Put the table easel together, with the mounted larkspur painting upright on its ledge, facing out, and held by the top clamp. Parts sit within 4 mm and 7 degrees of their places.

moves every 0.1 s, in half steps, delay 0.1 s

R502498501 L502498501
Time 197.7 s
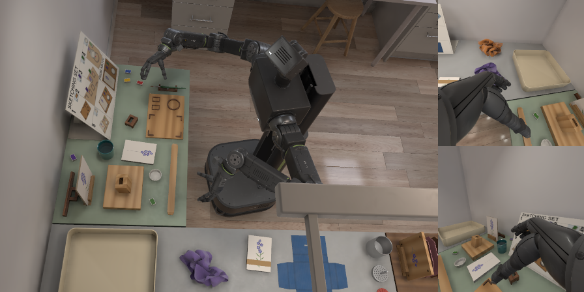C562 R481862514506564424411470467080t513490603i518589604m503590605r489590602l476588586e554881588 L533855387429568518491466594080t513510603i518411604m503411605r489410602l476412586e627811366

R502494501 L502494501
R502484501e498486499 L502484501e500484500
R502468501e500470500 L504468501e500468500
R502452501e498454499 L504452501e500454500
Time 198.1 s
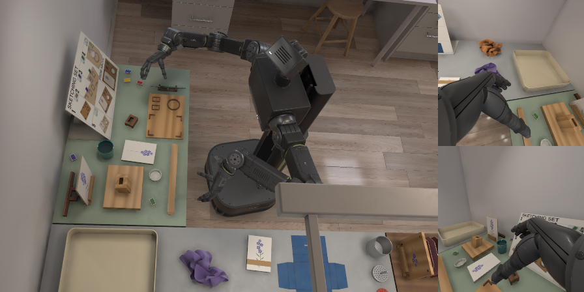C562 R481860514506564424410470467080t513490603i518589604m503590605r489590602l476588586e553880588 L533854387429568518491466593080t513510603i518411604m503411605r489410602l476412586e627811366

R504438501e496446500 L504438501e501446503
R504440501e496448499 L502440501e499446502
R502446501e498450499 L502446501e499448502
R502452501e499452497 L502452501e498450499
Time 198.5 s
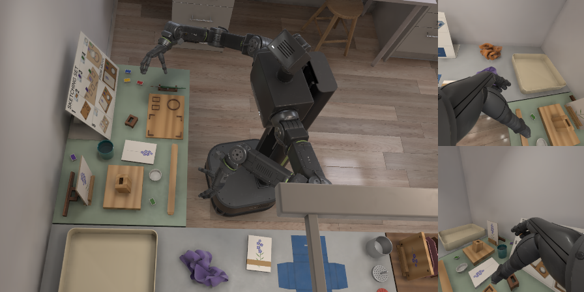C562 R481850514506565424411470467080t513490603i518589604m503590605r489590602l476588586e553872588 L533844387429568518491466594080t513510603i518411604m503411605r489410602l476412586e627802366

R502452501e500452500 L503452499e498450499
R502450501e500450500 L503450499e500450500
R502448501e498450499 L502448501e500448500
R502450501e498452499 L504450501e498450499
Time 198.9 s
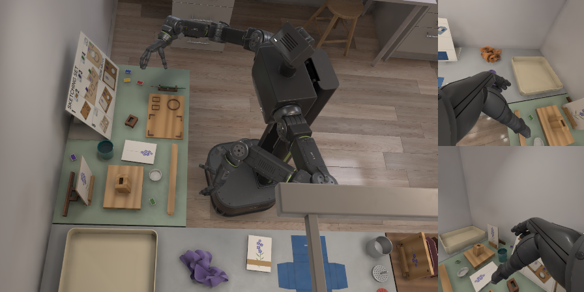C562 R481842514506565424411470467080t513490603i518589604m503590605r489590602l476588586e553863588 L533835387429568518491466593080t513510603i518411604m503411605r489410602l476412586e627793366

R502452501e501452498 L504452501e498450499
R502456501e503452499 L502456501e498452499
R502466501e505460498 L502466501e496456499
R502480501 L502480501
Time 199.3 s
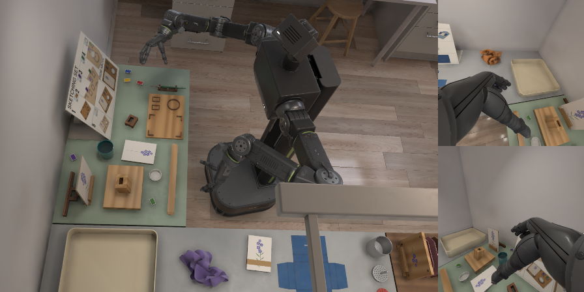C562 R481834514506564424410470467080t513490603i518589604m503590605r489590602l476588586e553854588 L533827387429568518491466593080t513510603i518411604m503411605r489410602l476412586e627785366

hold
hold
hold
hold
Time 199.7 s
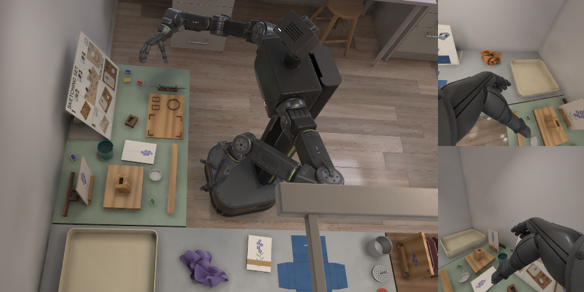C562 R481832514506564424410470467080t513490603i518589604m503590605r489590602l476588586e553851588 L533826387429568518491466593080t513510603i518411604m503411605r489410602l476412586e627781366

Li501500500r500507501l500501501
R504498501 Lm501500500r500532497l501517506
Li502500500m502500500r501553476l505544499
Lr502546460l506552476
Lr501522459l504534460
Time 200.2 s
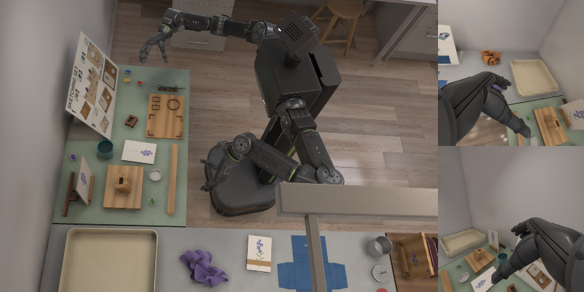C562 R481832514506564424410470467080t513490603i518589604m503590605r489590602l476588586e554851588 L533826387429568518491466593080t513510603i519411604m504411605r490444597l478433592e627781366

Ll501511469
Lr500500494l500499486
Lr500500498l500500496
R507502499503500499500 L508502497503498499500t500495501i500508501m500506500r500500498l500500497e507500499
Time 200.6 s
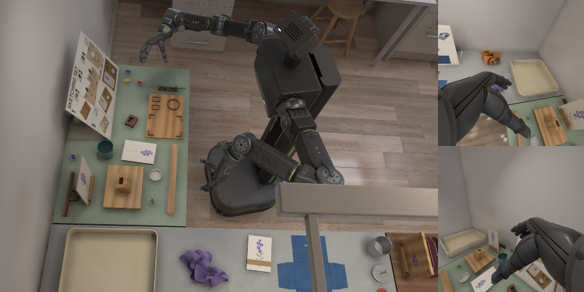C562 R481832514506564424410470467080t513490603i518589604m503590605r489590602l476588586e554851588 L533826387429568518491466593080t513511603i520411604m505411605r491467557l482467553e627781366

R516508491505500498500 L518508488506496496500t500489501i500514501m500511500e516498502
R532520478513498494500 L533520477510492491500t500488501i500513500m500512500e534490507
R551536464521496491500 L553534463516488487500t500488500i500511500m500512500e548478519
R567552451529492488500 L568550454522482483500t500488500i500505500m500512500l501500500e559472524
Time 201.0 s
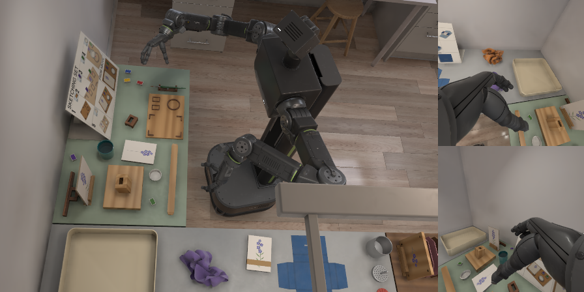C562 R483834512507567426410472466080t513490603i518589604m503590605r489590602l476588586e554851589 L535827385430569519488463592066t513501605i520424605m505421605r491467556l482467550e630781366

R578566445533488487500 L579560452525476480500t500495500i500505500m500505500
R584576441533484487500 L582570457529472477500t500495500i500504500m500505500
R583586443531482487500 L578574466527470476500t500493500i500504500l500500499
R577594447527478487500e496504494 L574576476527468476500t500499500i500502500m500502500l500500499
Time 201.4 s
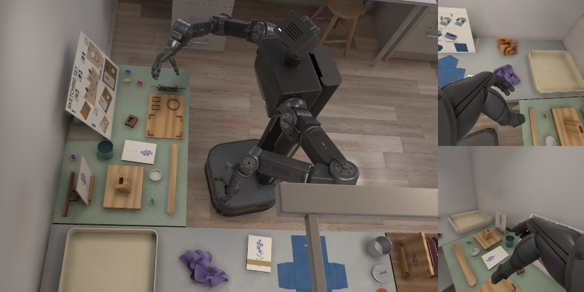C562 R496845503516579440411486457080t513490603i518589604m503590605r489590602l476588586e554851589 L548838377435573521472452583048t513491605i520431605m505430605r491467556l482467550e640776371

R571600451522474489500e499506493 L572576488525468475500t500495500i500503500m500503500
R565606457513470488500e505518487 L567574499523466475500t500501500i501500500m500501500l500500501
R559610459507466488500e511532477 L564574508523466475500i500499500
R549610464501464486500e514538471 L560572517523466475500m500499500
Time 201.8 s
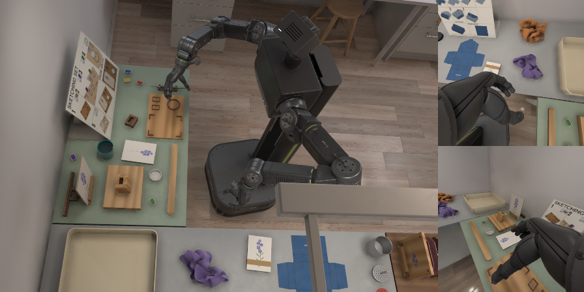C562 R509863494530584455418499443080t513490603i518589604m503590605r489590602l476588586e554853587 L560852374442579521450445567040t513487605i520434605m505434605r491467555l482467550e642775372

R539604468497466486500 L557570525521466474500
R529588475494472489500 L556568533521466474500l501500500
R519564484495480491500 L553566540521468474500
R512538492495488496500 L550564548519468475500
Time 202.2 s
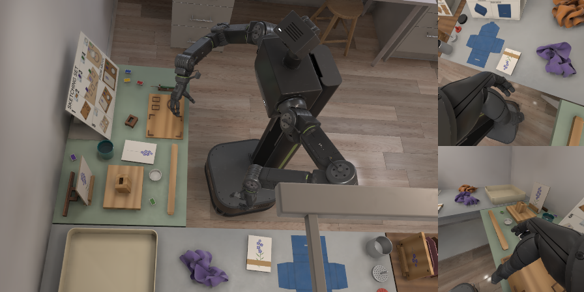C562 R517882488546581463432505427080t513490603i518589604m503590605r489590602l476588586e556859582 L571865377450584520430446547043t513488605i520433605m505433605r491467556l482467551e639778370

R505518498 L547560555519466473500
R503506499498498499500 L545558561519466473500
L542554566519466473500
L539552574519468473500
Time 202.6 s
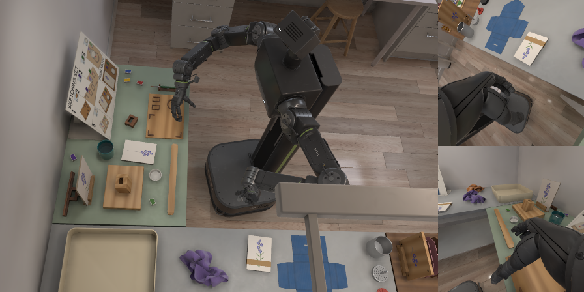C562 R519887487550579463436505423080t513490603i518589604m503590605r489590602l476588586e557861580 L579876386459589521414454524043t513488605i520433605m505433605r491467556l482467550e635785366

R501498503 L537550579517468472500
L535548585518468471500
L535544589518468471500
L533542595520468471500
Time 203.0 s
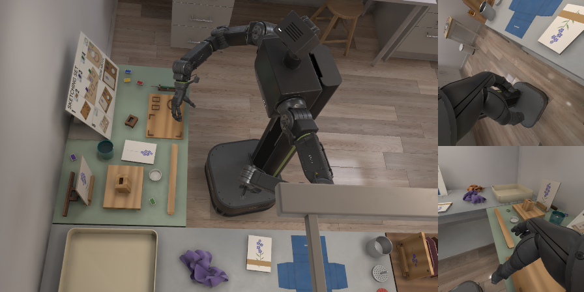C562 R519887487550579464436505423080t513490603i518589604m503590605r489590602l476588586e557861580 L586886400470592524405468501043t513488605i520433605m505433605r491467556l482467550e631798362

L531538601520468471500
L528536602517470472500
L525530598517472474500
L521524584515478478500
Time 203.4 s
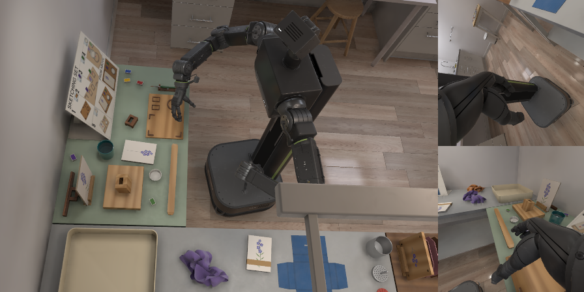C562 R519887487550579464436505423080t513490603i518589604m503590605r489590602l476588586e557861580 L592893417481593530403487480043t513488605i520433605m505433605r491467556l482467550e628816362

L515516564511484483500
L512510541506490490500
hold
hold
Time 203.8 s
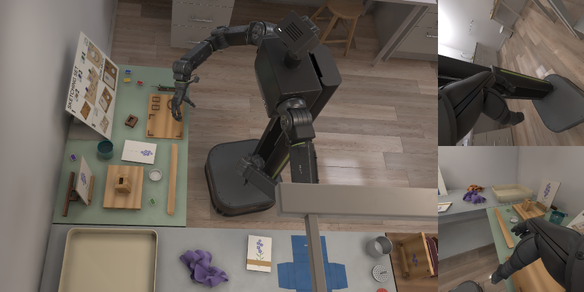C562 R519887487550579464436505423080t513490603i518589604m503590605r489590602l476588586e557861580 L595897430488593535405499468043t513488605i520433605m505433605r491467556l482467550e627828364

hold
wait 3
R503498503
hold
hold
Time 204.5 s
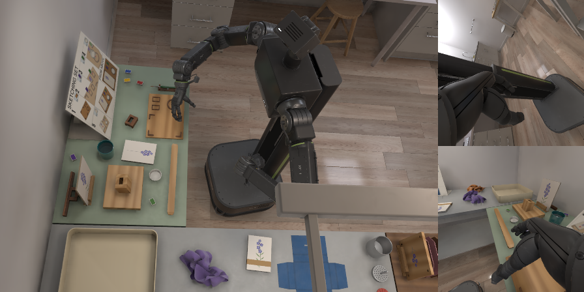C562 R519887487550579463436505423080t513490603i518589604m503590605r489590602l476588586e557861580 L595897430488593535405500468043t513488605i520433605m505433605r491467556l482467550e627828364

hold
hold
B505502497
B514504491
B524507484
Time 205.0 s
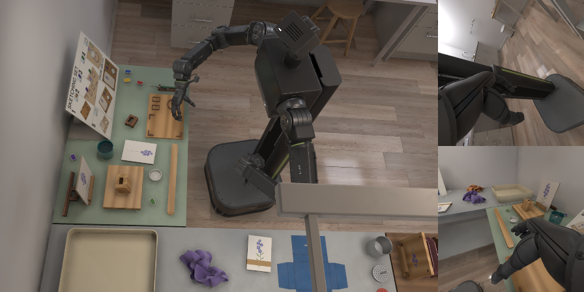C562 R518887488549579463435505424080t513490603i518589604m503590605r489590602l476588586e557861580 L594897430488593535405500468043t513488605i520433605m505433605r491467556l482467550e626828364

B533509478
B541511472
L497500501 B548513468
B553514465
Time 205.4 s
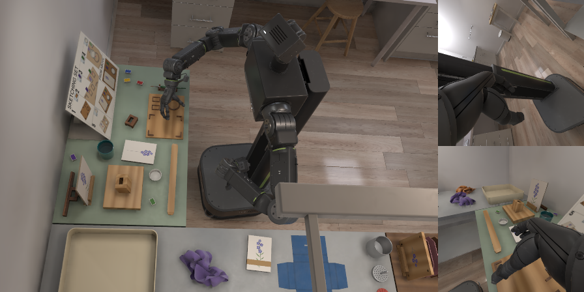C562 R503887488547579460430505429080t513490603i518589604m503590605r489590602l476588586e550861577 L575897425491593536403500475043t513488605i520433605m505433605r491467556l482467550e605828357

B556515463
B558515461
B557515461
B555514463
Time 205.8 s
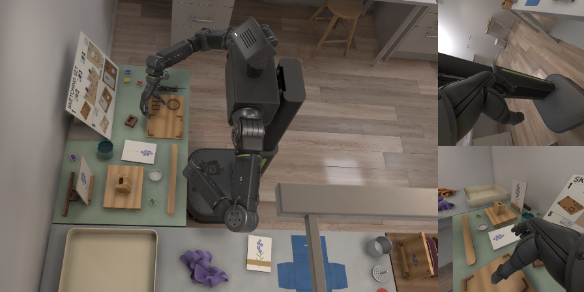C562 R480887490542579455422505437080t513490603i518589604m503590605r489590602l476588586e537861574 L544897420495593537401500486043t513488605i520433605m505433605r491467556l482467550e568828349

B551513466
B545512470
R506498502 B538511475
B530509480
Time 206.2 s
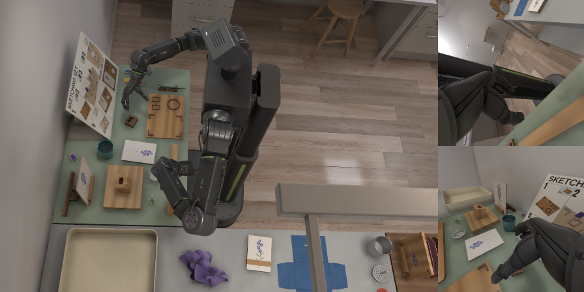C562 R461887494537579451416505445080t513490603i518589604m503590605r489590602l476588586e526861572 L517897418499593537400500496043t513488605i520433605m505433605r491467556l482467550e532828345

B520506486
B510503493
hold
hold
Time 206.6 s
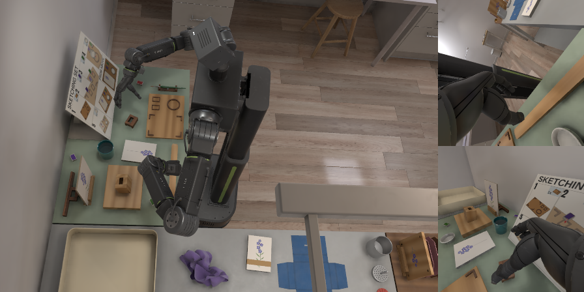C562 R454887496535579449415505448080t513490603i518589604m503590605r489590602l476588586e521861572 L508897418500593537400500500043t513488605i520433605m505433605r491467556l482467550e517828345

hold
hold
L497502501
L500510500500498500500
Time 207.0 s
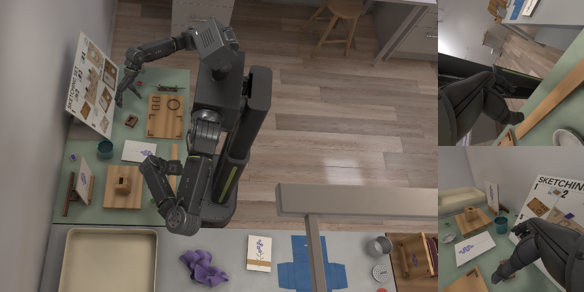C562 R455887496535579449415505448080t513490603i518589604m503590605r489590602l476588586e521861572 L508897418500593537400500500043t513488605i520433605m505433605r491467556l482467550e517828345

L504522501
L504540501
L501556503501498503500
L499564502
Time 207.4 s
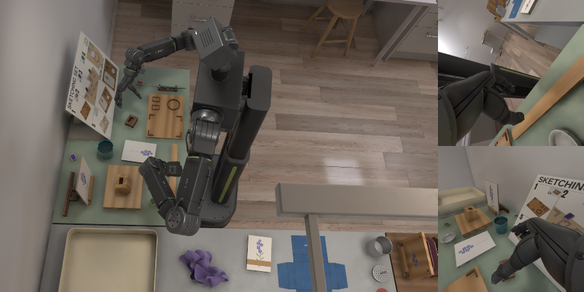C562 R455887496535579449415505448080t513490603i518589604m503590605r489590602l476588586e521861572 L508902418500593537400500499043t513488605i520433605m505433605r491467556l482467550e517830345

L499566502500500500500
L501552503e491532516
L501536503498504499500e489524513
L499518502500504500500e491512507
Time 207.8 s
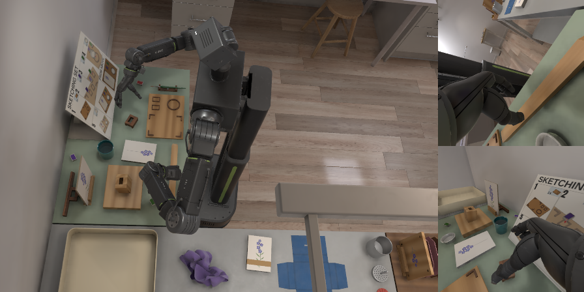C562 R454887496535579449415505448080t513490603i518589604m503590605r489590602l476588586e521861572 L508913419500593538400500499043t513488605i520433605m505433605r491467556l482467550e518837348

Le494506504
L502502501
hold
hold
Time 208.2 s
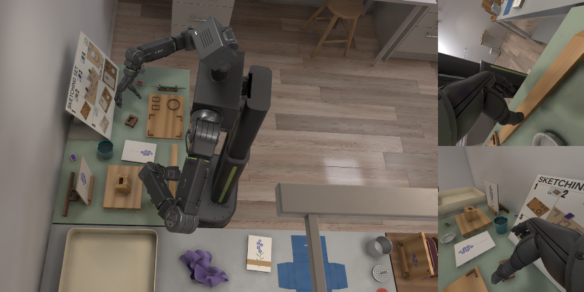C562 R454887496535579449415505448080t513490603i518589604m503590605r489590602l476588586e521861572 L508914419501593538400501500043t513488605i520433605m505433605r491467556l482467550e516839349

L501508503
L501518507
L502532512499500502500
L503542514e489526517
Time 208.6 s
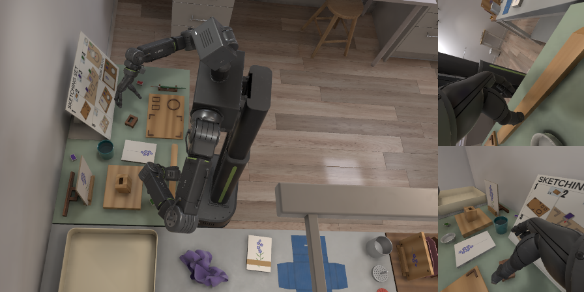C562 R454887496535579449415505448080t513490603i518589604m503590605r489590602l476588586e521861572 L508916419501593538400500501043t513488605i520433605m505433605r491467556l482467550e516840350

L503544514e486526518
L502538512
L503530510
L501520507
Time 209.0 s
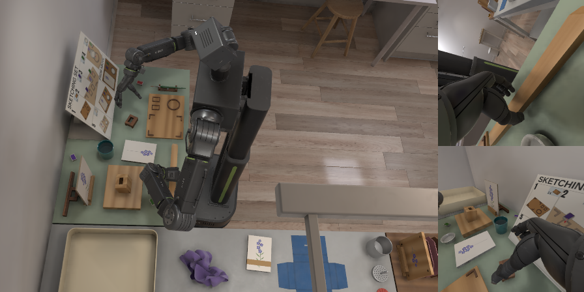C562 R454887496535579449415505448080t513490603i518589604m503590605r489590602l476588586e521861572 L508924422500593538400500500043t513488605i520433605m505433605r491467556l482467550e515845353

L503510503
hold
hold
Lt500497500i500503500m500503500
Lt500495500i500505500m500505500
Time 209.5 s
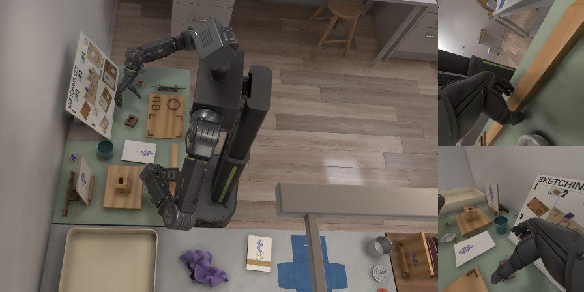C562 R454887496535579449415505448080t513490603i518589604m503590605r489590602l476588586e521861572 L508926422500593537400500500042t513488605i520433605m505433605r491467556l482467550e515847354

Lt500495500m500505500
Lt500495500i500505500m500505500
Lt500496500i500505500m500505500
Lt500496500i500505500m500505500
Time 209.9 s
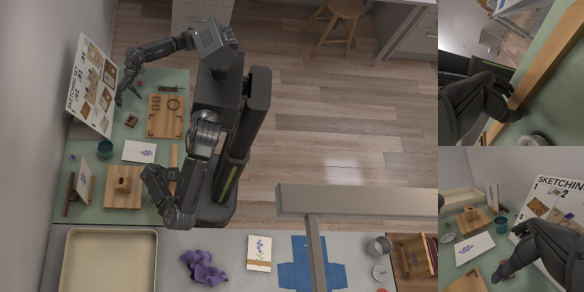C562 R455887496535579449415505448080t513490603i518589604m503590605r489590602l476588586e521861572 L508926422500593537400500500032t513483605i519437605m505439605r491467556l482467550e515847354

Lt500501500i501505500m500505500
Li501505500m500501500
Li500505500
Li500506500
L500502500i500506500
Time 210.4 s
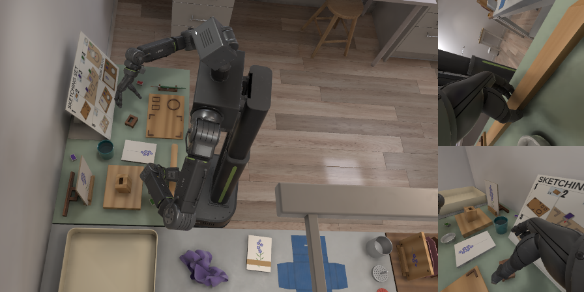C562 R455887496535579449415505448080t513490603i518589604m503590605r489590602l476588586e521861572 L508926422500593537400500500029t513484605i520443606m505442606r491467556l482467550e515846354

Lt500494499i500503499m500503499l500500499
Lt501488498i499505498m500506498r500499498l500500498
Lt501483496i499508497m500508497r500500497
Ll501500498
Li499509498r500500498l501500498
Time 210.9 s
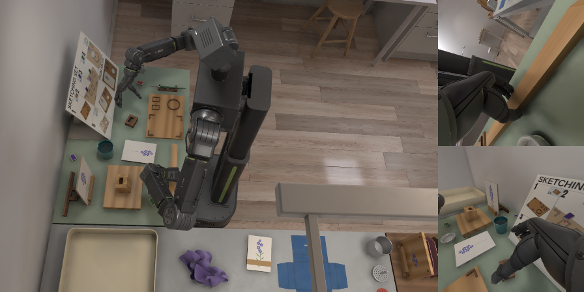C562 R454887496535579449415505448080t513490603i518589604m503590605r489590602l476588586e520861572 L508926422500593537400500500025t513482604i520444605m505444605r491466553l482467549e515847354

Lr500500498
Lr500500498l500500498
hold
Lr500500498l500500498
L502500501
L500492500r500499498l500499498
L501482498
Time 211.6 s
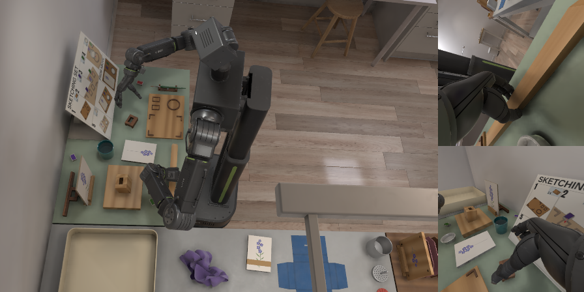C562 R454887496535579449415505448080t513490603i518589604m503590605r489590602l476588586e521861572 L508926422500593537400500500025t513482604i520444606m505444605r492467550l482467545e515847354

L498462499t501489498i500507498m499505498r500499498
L495444502504498501500l500499499
L480428513507494503500i499507498m500506498r500499499
L465420527513488505500t501486497
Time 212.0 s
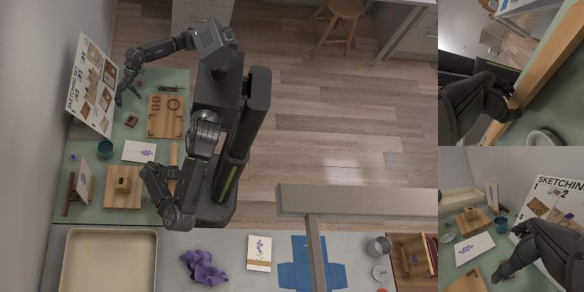C562 R454887496535579449415505448080t513490603i518589604m503590605r489590602l476588586e521861572 L507919422499592538400499500025t513482605i520444605m505444605r492466548l482465543e514843352

L448418544518482509500t501484497i499508498m500507498r500499499
L435418556523478511500t501484496r500499499
L428416562527476513500
L424416562529474514500
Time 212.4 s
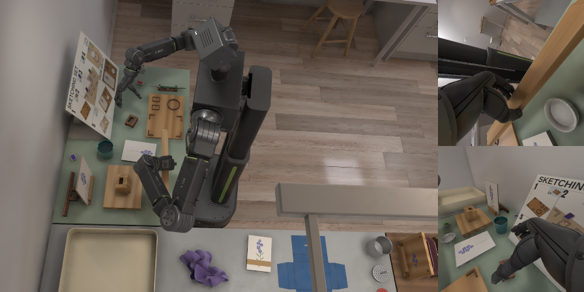C562 R454887496535579449415505448080t513490603i518589604m503590605r489590602l476588586e521861572 L495902432488586549401494486025t513482605i521444606m505444605r492464547l482465543e512838350

L423414558530474516500
L421414552530472516500
L421412546530472516500
L422414540532470517500
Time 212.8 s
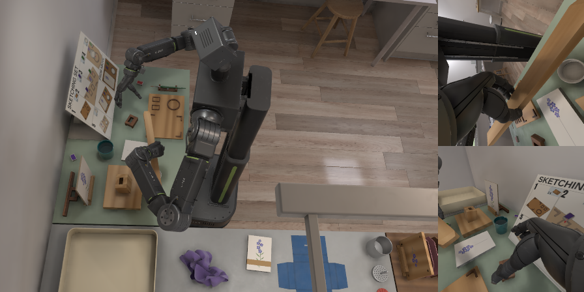C562 R454887496535579449415505448080t513490603i518589604m503590605r489590602l476588586e521861572 L482889441473577559405489471025t513482604i521444606m505444605r492464547l482465543e510837350

L425414532531470519500
L428416525532470521500
L431418518530470521500
L432420509530470521500
